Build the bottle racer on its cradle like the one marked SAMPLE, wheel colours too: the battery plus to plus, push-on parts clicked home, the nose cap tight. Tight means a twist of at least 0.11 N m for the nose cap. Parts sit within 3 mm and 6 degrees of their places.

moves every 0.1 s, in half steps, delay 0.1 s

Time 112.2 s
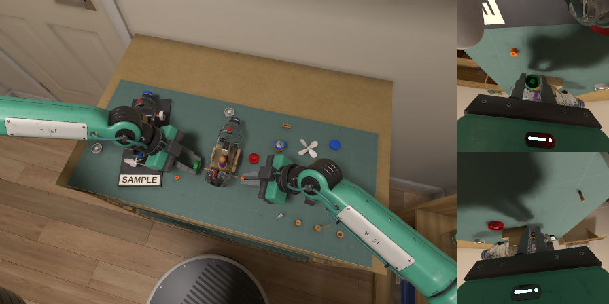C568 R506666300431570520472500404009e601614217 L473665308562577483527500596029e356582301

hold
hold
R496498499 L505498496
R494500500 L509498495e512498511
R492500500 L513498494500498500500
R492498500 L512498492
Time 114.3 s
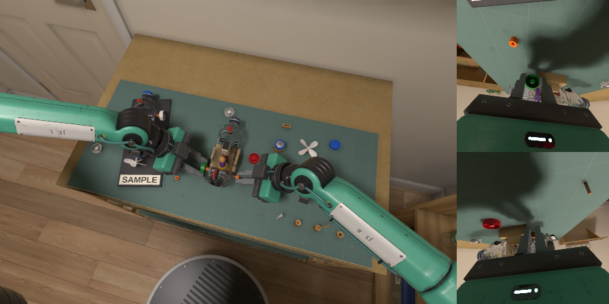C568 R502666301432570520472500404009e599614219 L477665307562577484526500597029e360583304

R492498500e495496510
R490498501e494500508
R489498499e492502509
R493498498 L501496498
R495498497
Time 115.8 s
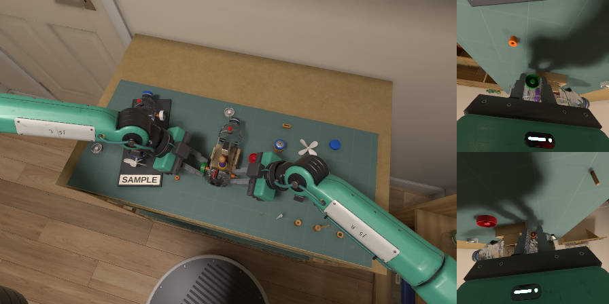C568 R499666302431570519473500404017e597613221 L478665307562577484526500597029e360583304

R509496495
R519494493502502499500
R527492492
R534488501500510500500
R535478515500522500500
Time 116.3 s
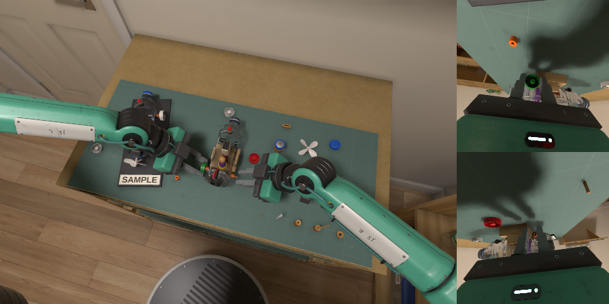C568 R503666301432570520472501404017e599613219 L478665307562577484526500597029e360583304

R532476526500530500529
R528478533500536500500
R527484536500540500500
R528486538500540500500
R524490533500534500500
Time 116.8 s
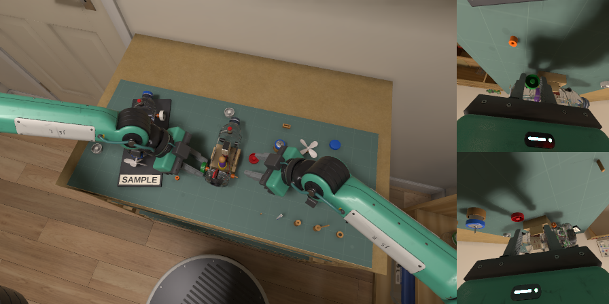C568 R512660310442570541443501418046e604607217 L478665307562577484526500597029e360583304

R520494525499528498500
R513496515499518498500
R506496505
hold
hold
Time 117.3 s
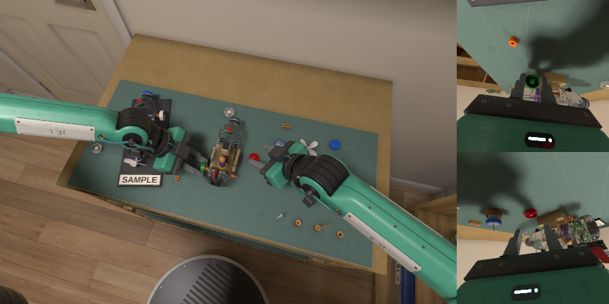C568 R516659315450571550430501429046e603606218 L478665307562577484526500597029e360583304

hold
hold
hold
hold
hold
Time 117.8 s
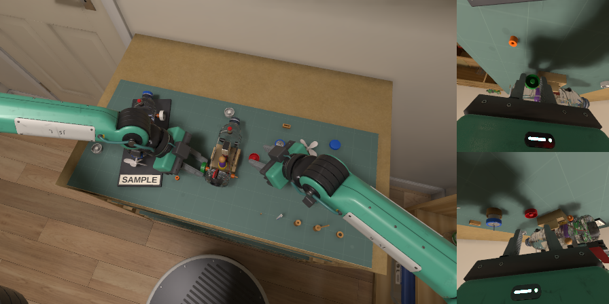C568 R516659315450571550430501429046e603606218 L478665307562577484526500597029e360583304

hold
hold
R499498498
hold
hold
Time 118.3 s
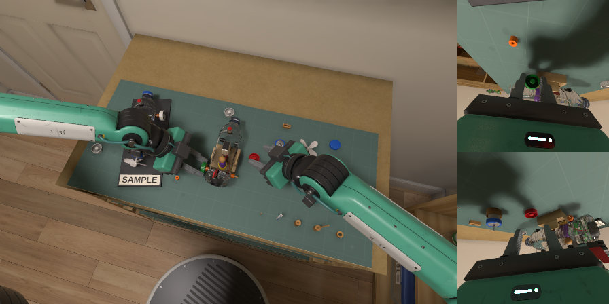C568 R516659315450571550430501429046e603606218 L478665307562577484526500597029e360583304

hold
hold
hold
hold
hold
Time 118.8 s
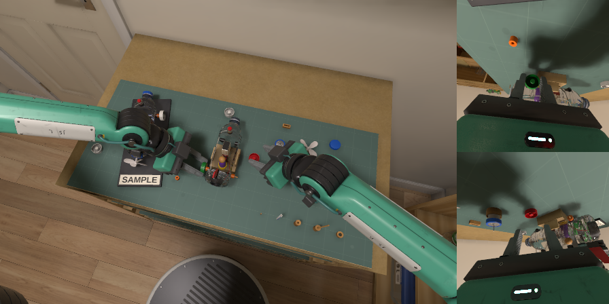C568 R516659315450571550430501429046e603606218 L478665307562577484526500597029e360583304

hold
hold
hold
hold
hold
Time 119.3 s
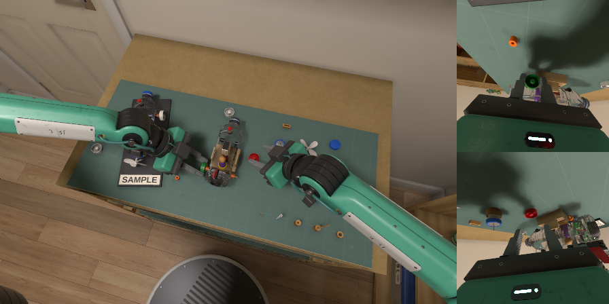C568 R516659315450571550430501429046e603606218 L478665307562577484526500597029e360583304

hold
hold
hold
hold
hold
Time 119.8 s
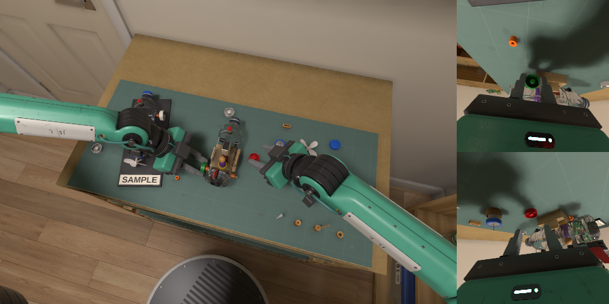C568 R516659315450571550430501429046e603606218 L478665307562577484526500597029e360583304

hold
hold
hold
hold
hold
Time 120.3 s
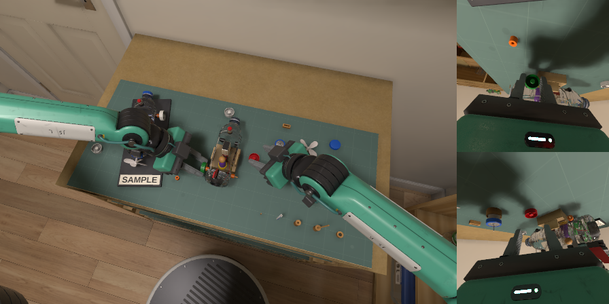C568 R516659315450571550430501429046e603606218 L478665307562577484526500597029e360583304

hold
hold
hold
hold
hold
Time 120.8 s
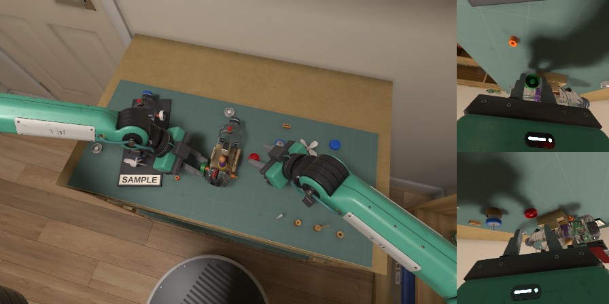C568 R516659315450571550430501429046e603606218 L478665307562577484526500597029e360583304

hold
hold
hold
hold
hold
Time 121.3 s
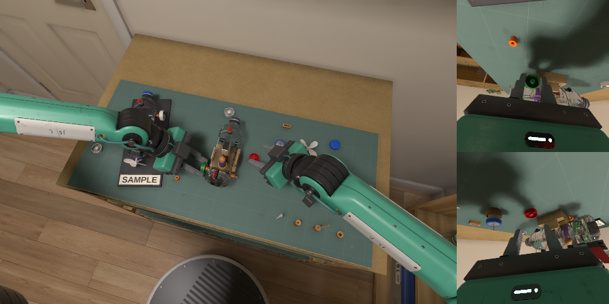C568 R516659315450571550430501429046e603606218 L478665307562577484526500597029e360583304

hold
hold
hold
hold
hold
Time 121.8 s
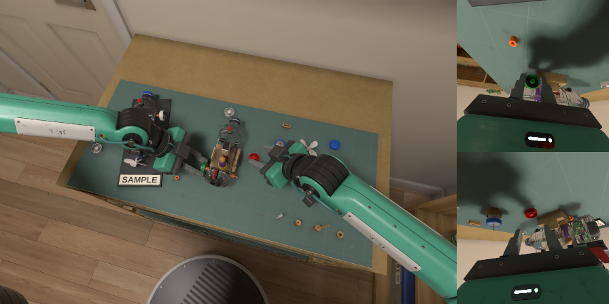C568 R516659315450571550430501429046e603606218 L478665307562577484526500597029e360583304

hold
hold
hold
hold
hold
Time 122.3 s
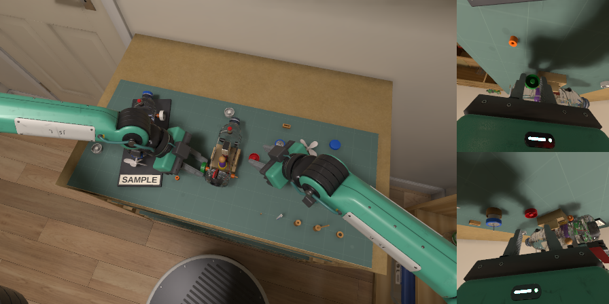C568 R516659315450571550430501429046e603606218 L478665307562577484526500597029e360583304

hold
hold
hold
hold
hold
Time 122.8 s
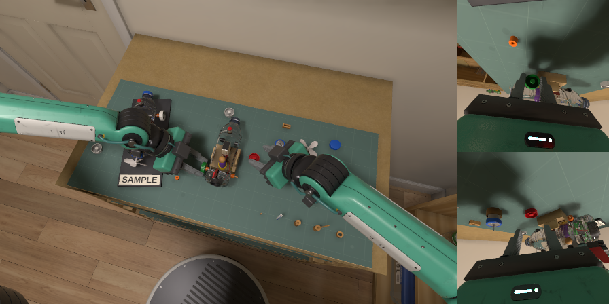C568 R516659315450571550430501429046e603606218 L478665307562577484526500597029e360583304

hold
hold
hold
R498508499e495500506
R494518502e492506507
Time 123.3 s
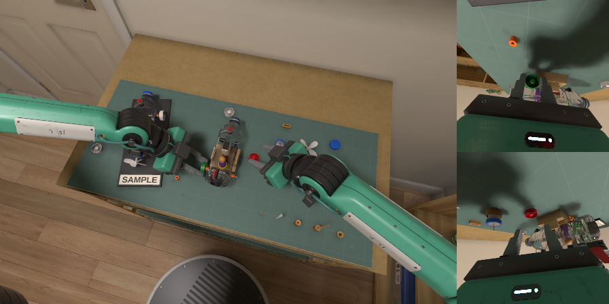C568 R516659315450571550430501429046e603606218 L478665307562577484526500597029e360583304

R492530507e486516508
R488538510e480524510
R490534507500502500500e482522509
R493526504e486516508
R494516502
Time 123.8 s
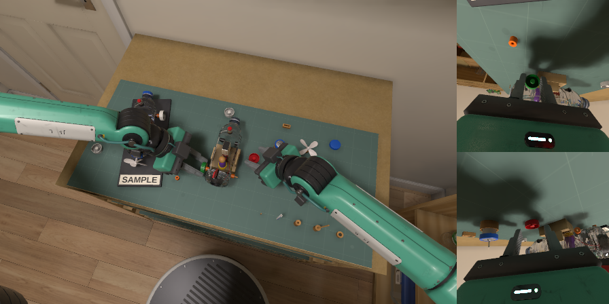C568 R514668317451571550429501429046e600610220 L478665307562577484526500597029e360583304

R498506499
R499500498
R501500498500500500460
R501498498500500500460
R501498498502500499462
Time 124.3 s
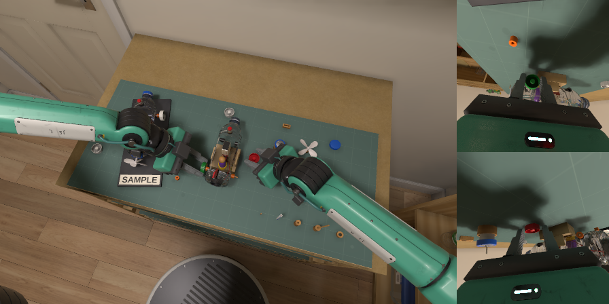C568 R513670318451571550429500429038e598611221 L478665307562577484526500597029e360583304

hold
hold
hold
hold
hold
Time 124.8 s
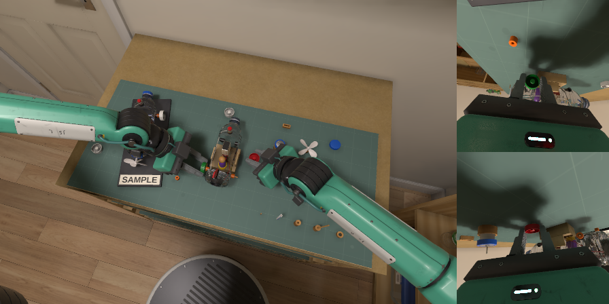C568 R513670318451571551429501429029e598611221 L478665307562577484526500597029e360583304

hold
hold
hold
hold
hold
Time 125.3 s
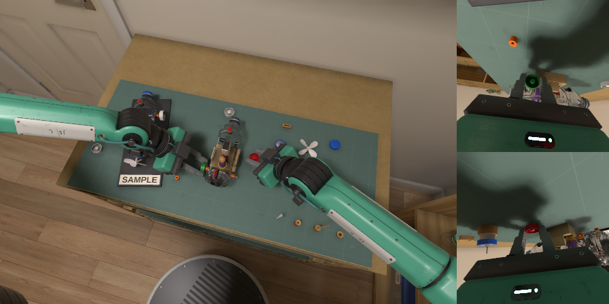C568 R513670318451571551429501429029e598611221 L478665307562577484526500597029e360583304

hold
hold
hold
hold
hold
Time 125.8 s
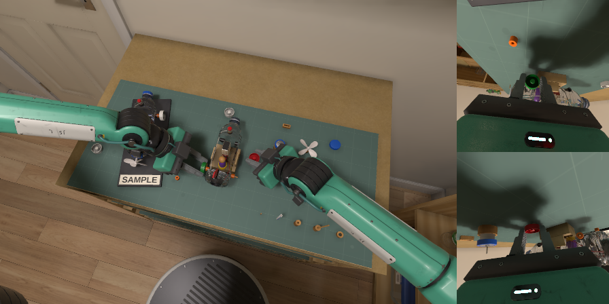C568 R513670318451571551429501429029e598611221 L478665307562577484526500597029e360583304

hold
hold
hold
hold
hold
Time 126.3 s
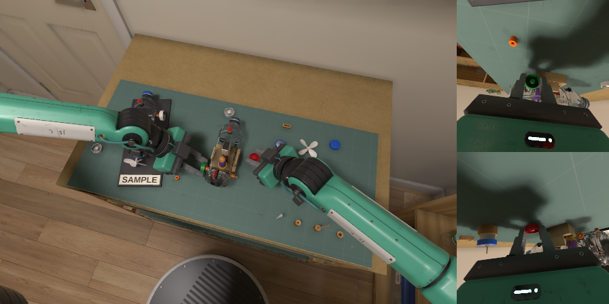C568 R513670318451571551429501429029e598611221 L478665307562577484526500597029e360583304

hold
hold
hold
hold
hold
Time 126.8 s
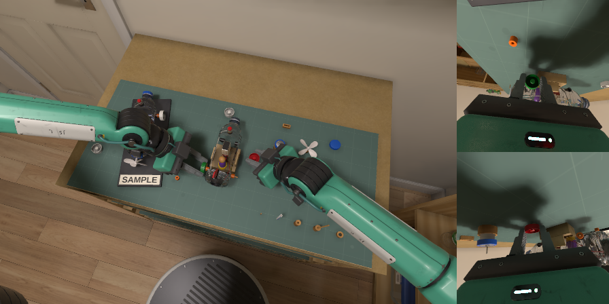C568 R513670318451571551429501429029e598611221 L478665307562577484526500597029e360583304

hold
hold
hold
hold
hold
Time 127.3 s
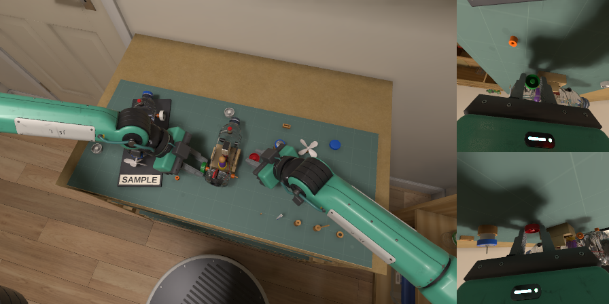C568 R513670318451571551429501429029e598611221 L478665307562577484526500597029e360583304

hold
hold
hold
hold
hold
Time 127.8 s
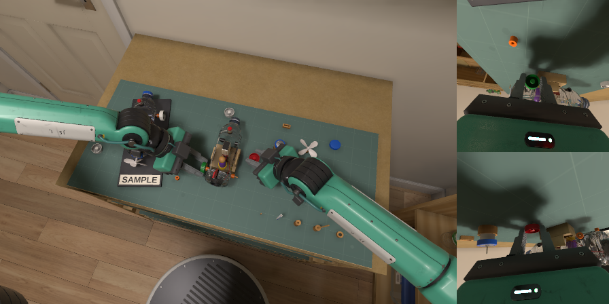C568 R513670318451571551429501429029e598611221 L478665307562577484526500597029e360583304

hold
hold
hold
hold
hold
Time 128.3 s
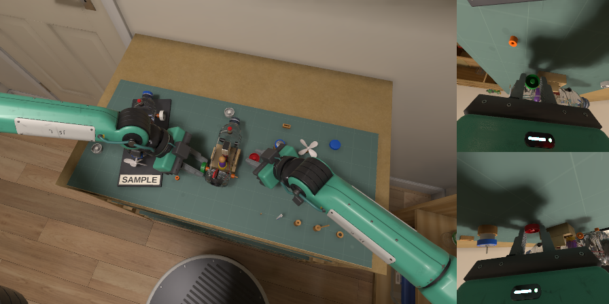C568 R513670318451571551429501429029e598611221 L478665307562577484526500597029e360583304

hold
hold
hold
hold
hold
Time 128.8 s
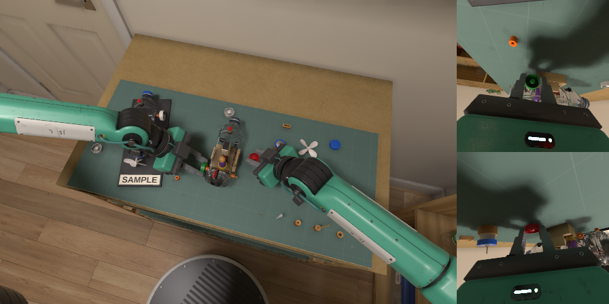C568 R513670318451571551429501429029e598611221 L478665307562577484526500597029e360583304

hold
hold
hold
hold
hold
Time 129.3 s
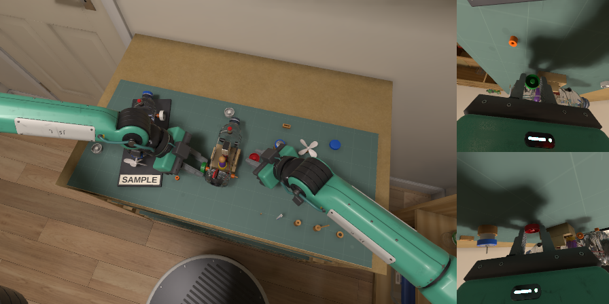C568 R513670318451571551429501429029e598611221 L478665307562577484526500597029e360583304

hold
hold
hold
hold
hold
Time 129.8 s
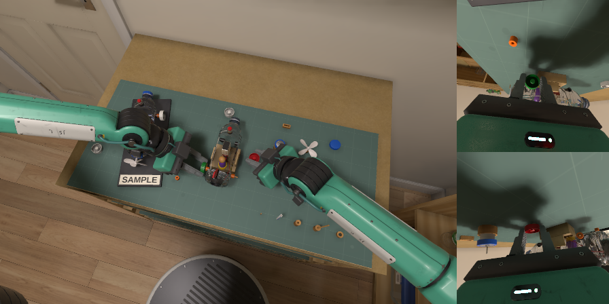C568 R513670318451571551429501429029e598611221 L478665307562577484526500597029e360583304

R499490496
R499478496498502501500
R501454496495508497500
R498434492492518494500
R497428490487528489500
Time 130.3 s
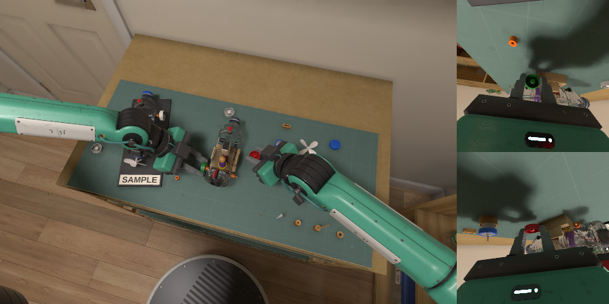C568 R513664318454573551426500433029e599609221 L478665307562577484526500597029e360583304

R497434488482538487500
R497454488477544486500e475458543
R496476487475546486500e464466548
R496488487474546489500e461476545
R496492487473548491500
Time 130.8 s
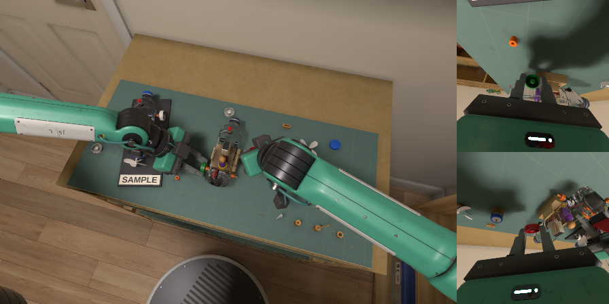C568 R512651315482586547406500465029e595599230 L477665307562577484526500597029e360583304

R498494486471548494500
R497498484472546496500
R496500485473546500500
R496498487471546502500
R498498486472546504500
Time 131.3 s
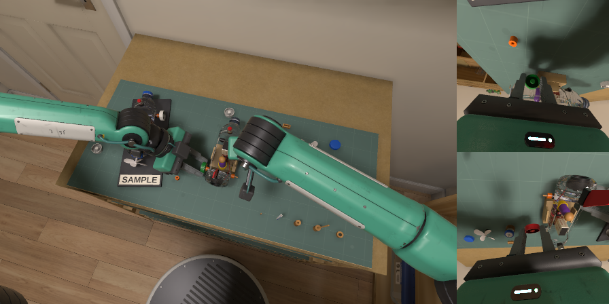C568 R511651312502597526400499509029e584596240 L478665307562577484526500597029e360583304

R497498484473546506500
R496498487473546508500
R496498487474546512500
R496498487475546514500
R498500486477546515500
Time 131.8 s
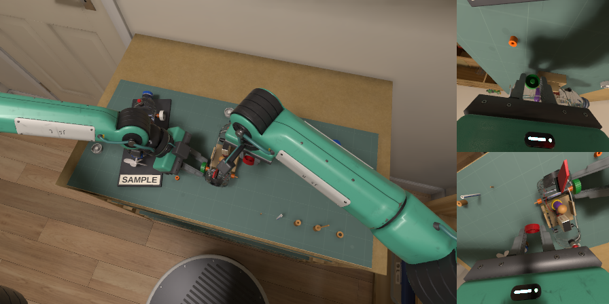C568 R509651309499600499414500551029e576598244 L477665307562577484526500597029e360583304

R498500486478546519500
R498498486481546520500
R498498486483546521500
R496498487484546523500
R496502485486546525500
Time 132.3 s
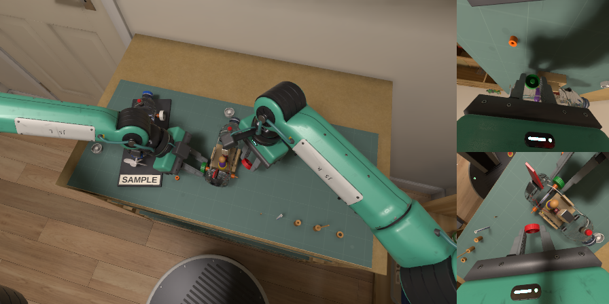C568 R509651305477596485445500583029e577606241 L478665307562577484526500597029e360583304

R497504484488546524500
R497508484489546526500
R496512487492546529500
R496514487496546528500
R496518487498546528500
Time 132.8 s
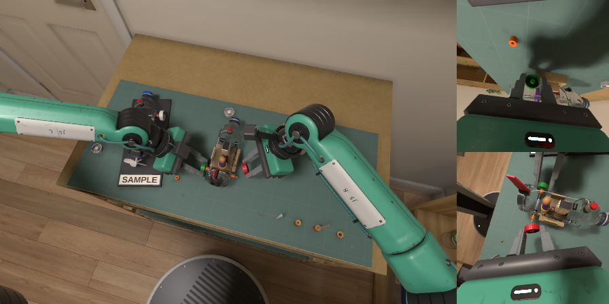C568 R508653302448585492486500599029e584618230 L478665307562577484526500597029e360583304

R496532485500546529500
R498546486503544526500
R499548490504534522500
R498540492503524516500
R498524494
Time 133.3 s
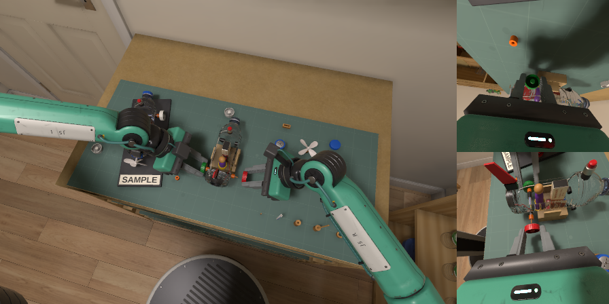C568 R507664299431571516523501597029e589635211 L478665307562577484526500597029e360583304

R499506496502504501500
hold
hold
R501498498
hold
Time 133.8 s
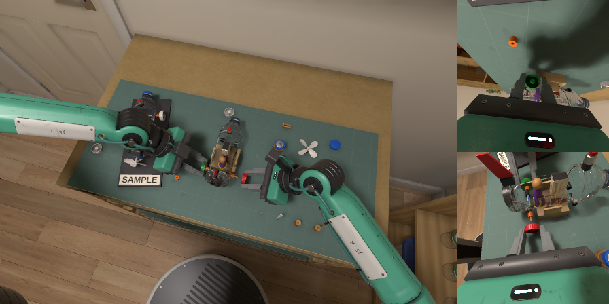C568 R507666299431570519527500596029e589638207 L478665307562577484526500597029e360583304

hold
hold
hold
hold
hold
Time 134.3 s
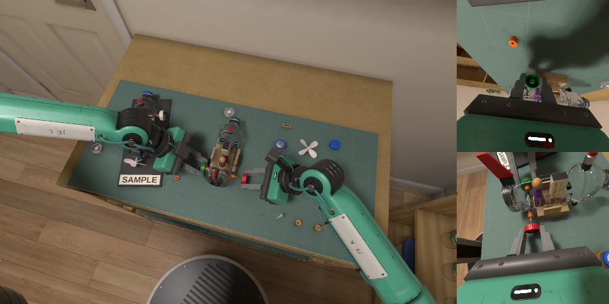C568 R507666299431570519527500596029e589638207 L478665307562577484526500597029e360583304

hold
hold
hold
hold
hold
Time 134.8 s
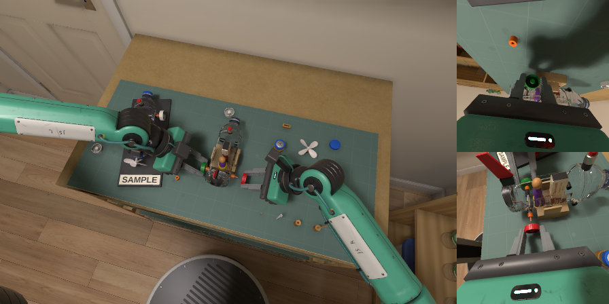C568 R507666299431570519527500596029e589638207 L478665307562577484526500597029e360583304

hold
hold
hold
hold
hold
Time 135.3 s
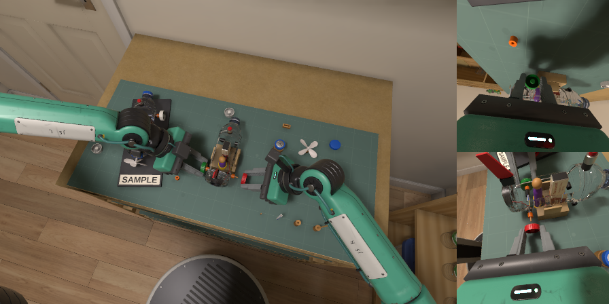C568 R507666299431570519527500596029e589638207 L478665307562577484526500597029e360583304

hold
hold
hold
hold
hold
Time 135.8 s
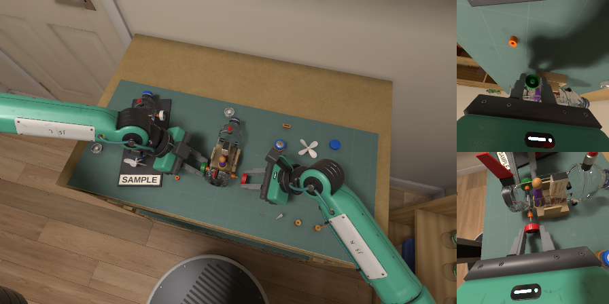C568 R507666299431570519527500596029e589638207 L478665307562577484526500597029e360583304

hold
hold
hold
hold
hold
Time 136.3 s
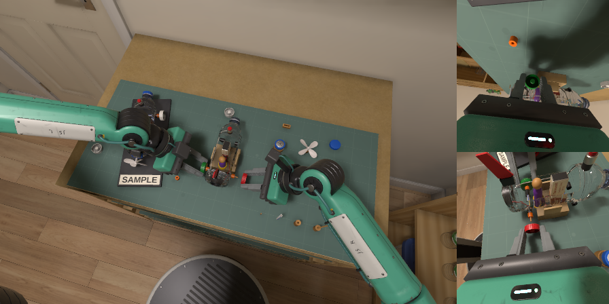C568 R507666299431570519527500596029e589638207 L478665307562577484526500597029e360583304

hold
hold
hold
hold
hold
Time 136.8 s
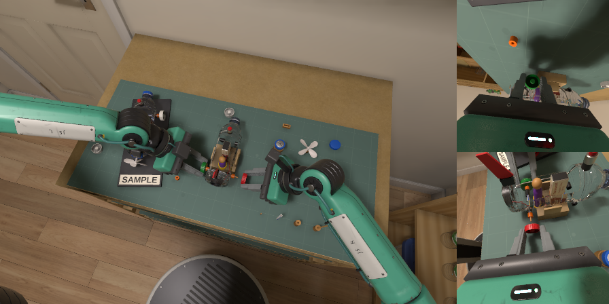C568 R507666299431570519527500596029e589638207 L478665307562577484526500597029e360583304

hold
hold
hold
hold
hold
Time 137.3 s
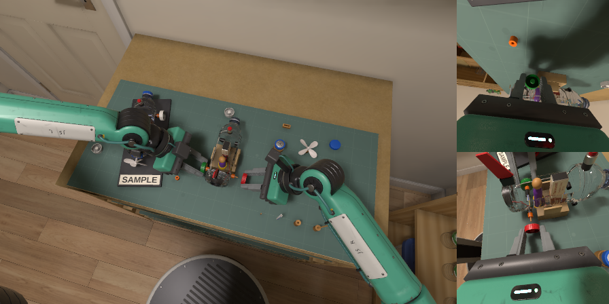C568 R507666299431570519527500596029e589638207 L478665307562577484526500597029e360583304

hold
hold
hold
hold
hold
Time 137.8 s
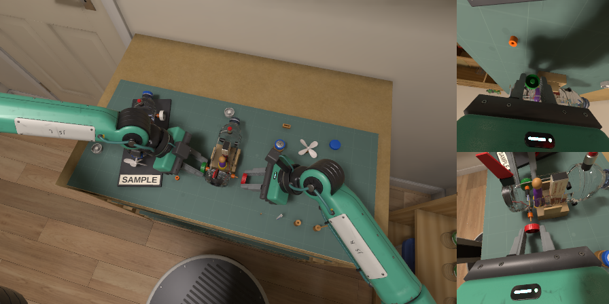C568 R507666299431570519527500596029e589638207 L478665307562577484526500597029e360583304

hold
hold
hold
hold
hold
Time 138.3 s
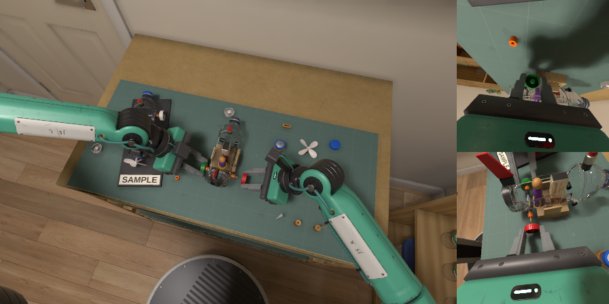C568 R507666299431570519527500596029e589638207 L478665307562577484526500597029e360583304

hold
hold
hold
hold
hold
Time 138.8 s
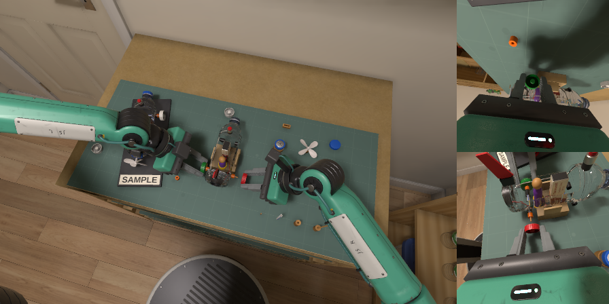C568 R507666299431570519527500596029e589638207 L478665307562577484526500597029e360583304

hold
hold
hold
hold
hold
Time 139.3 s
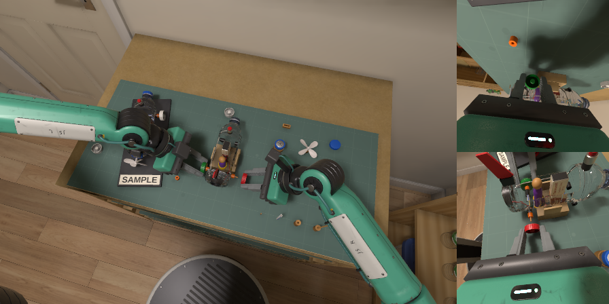C568 R507666299431570519527500596029e589638207 L478665307562577484526500597029e360583304

hold
hold
hold
hold
hold
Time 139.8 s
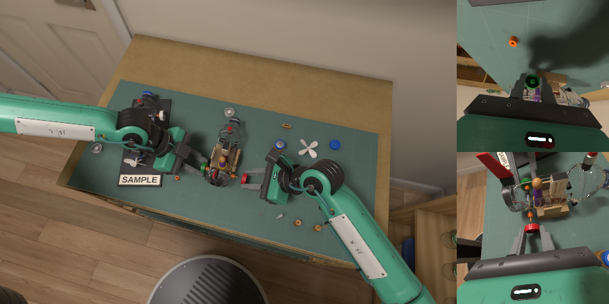C568 R507666299431570519527500596029e589638207 L478665307562577484526500597029e360583304

hold
hold
hold
hold
hold
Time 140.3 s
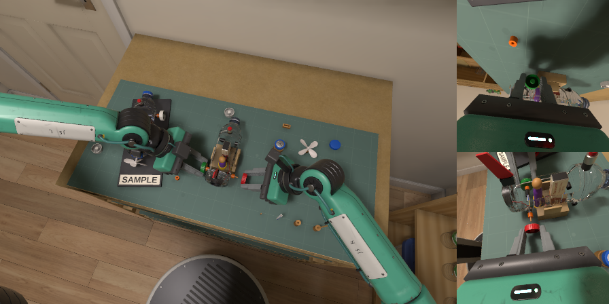C568 R507666299431570519527500596029e589638207 L478665307562577484526500597029e360583304

hold
hold
hold
hold
hold
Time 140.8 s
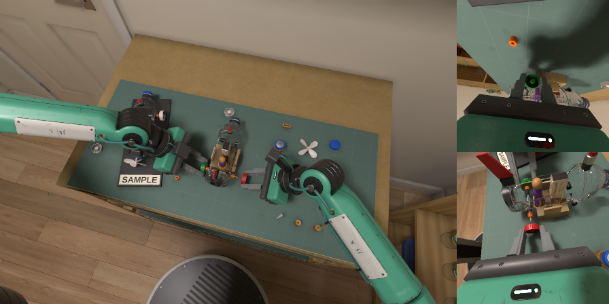C568 R507666299431570519527500596029e589638207 L478665307562577484526500597029e360583304

hold
hold
hold
hold
hold
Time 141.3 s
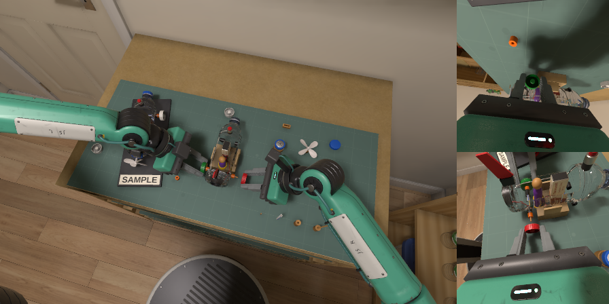C568 R507666299431570519527500596029e589638207 L478665307562577484526500597029e360583304

hold
hold
hold
hold
hold
